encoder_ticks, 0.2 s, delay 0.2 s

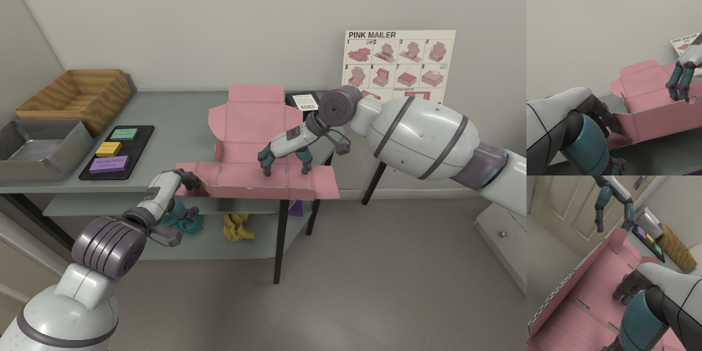R joints 94 42 -69 99 85 -62 -41, 742 -69 26, 18 -4 -98, 5 100 -4, 90, tips 21 3 153, 30 113 155, 6 113 155. L joints 25 28 -8 135 10 -56 40, 634 189 27, 48 -29 -83, -88 -12 -47, 47, tips 21 -24 153, 30 -91 155, 5 -92 155. Torso joints 395. Base. Head 0 46. Camera 227 1 528, 70 0 -71, 0 -100 0
3117,2523,1265,3173,3016,1343,1579,90,21,3,153,30,113,155,6,113,155,2328,2372,1960,3586,2164,1411,2501,47,21,-24,153,30,-91,155,5,-92,155,395,0,0,2048,2048,2569

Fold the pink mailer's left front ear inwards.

3121,2515,1247,3166,2990,1329,1591,88,22,2,153,32,108,156,6,113,155,2522,2384,1872,3559,2299,1132,2508,47,21,-24,153,30,-92,155,5,-92,155,395,0,0,2048,2049,2568
